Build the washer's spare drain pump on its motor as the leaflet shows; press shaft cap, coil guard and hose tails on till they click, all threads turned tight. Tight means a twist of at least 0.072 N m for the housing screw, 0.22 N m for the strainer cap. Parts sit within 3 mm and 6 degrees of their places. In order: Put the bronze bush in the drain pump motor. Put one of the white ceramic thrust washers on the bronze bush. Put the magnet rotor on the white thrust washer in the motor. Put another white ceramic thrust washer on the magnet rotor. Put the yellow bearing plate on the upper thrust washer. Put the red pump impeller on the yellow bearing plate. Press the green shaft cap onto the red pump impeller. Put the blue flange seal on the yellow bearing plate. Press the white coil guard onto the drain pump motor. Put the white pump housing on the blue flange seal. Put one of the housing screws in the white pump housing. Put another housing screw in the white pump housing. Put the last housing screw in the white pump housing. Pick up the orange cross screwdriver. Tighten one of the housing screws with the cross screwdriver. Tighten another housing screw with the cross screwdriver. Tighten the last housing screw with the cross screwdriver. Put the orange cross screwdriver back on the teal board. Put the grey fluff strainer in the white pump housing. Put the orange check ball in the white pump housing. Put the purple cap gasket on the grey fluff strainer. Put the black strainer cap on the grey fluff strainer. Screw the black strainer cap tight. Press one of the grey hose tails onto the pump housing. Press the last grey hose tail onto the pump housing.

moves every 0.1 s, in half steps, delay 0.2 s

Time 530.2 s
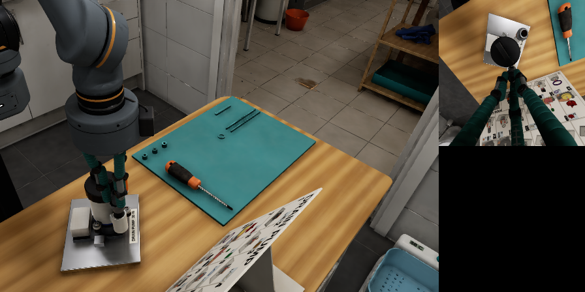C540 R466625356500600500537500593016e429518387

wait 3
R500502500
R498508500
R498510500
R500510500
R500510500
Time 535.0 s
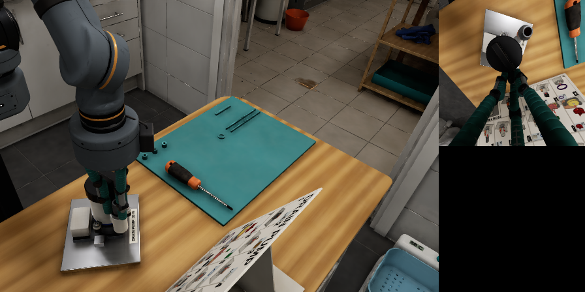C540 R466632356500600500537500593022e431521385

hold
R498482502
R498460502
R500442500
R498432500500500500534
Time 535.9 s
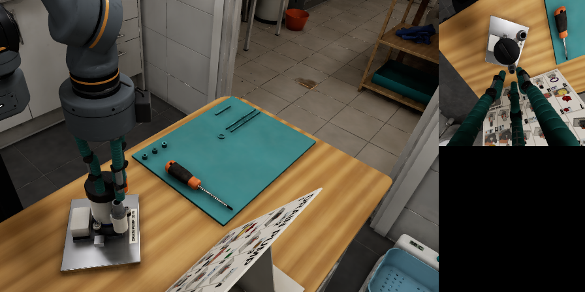C540 R465616356500600500537500593034e424514389

R448424544
R452438542
R462456534
R470474526
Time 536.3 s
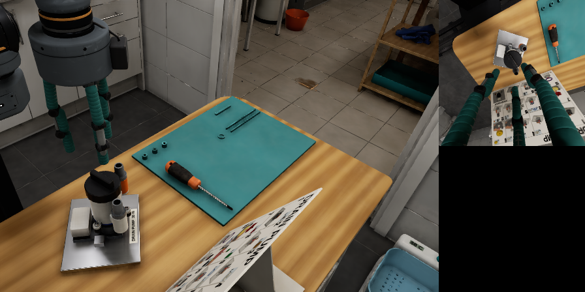C540 R456599364501600499537500593060e411508400

R480494516
R490508508
R498510504
hold
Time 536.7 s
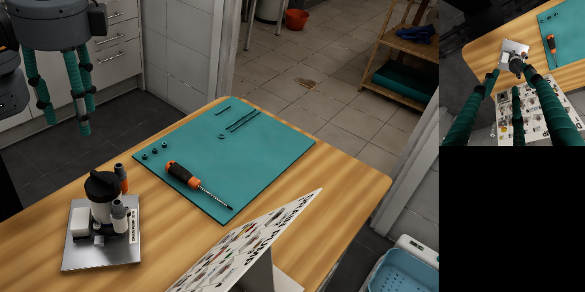C540 R449593370501600499537500593060e403507406

R498502500
hold
hold
hold
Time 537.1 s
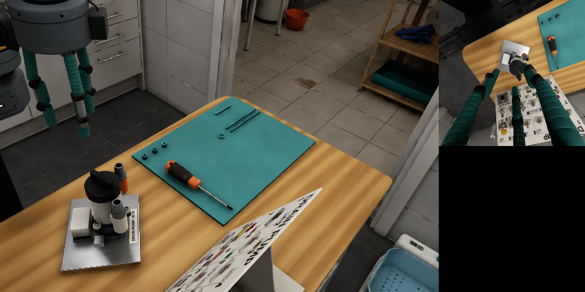C540 R449594371500600500537500593060e404507406

hold
hold
hold
hold
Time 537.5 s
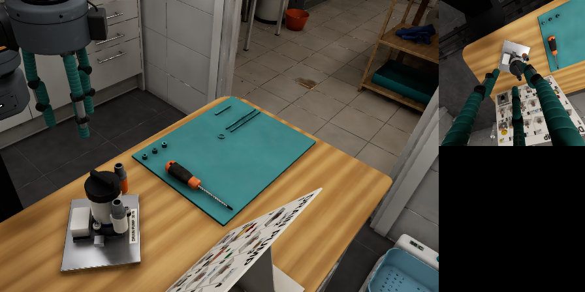C540 R449594371500600500537500593060e404507406

hold
hold
hold
hold
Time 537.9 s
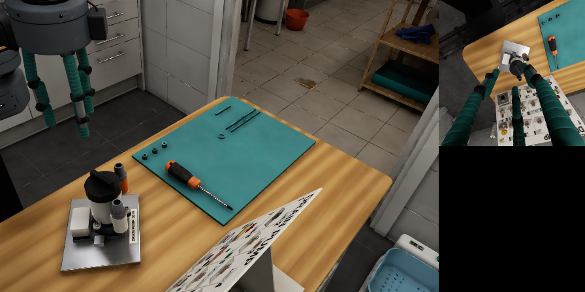C540 R449594371500600500537500593060e404507406

done
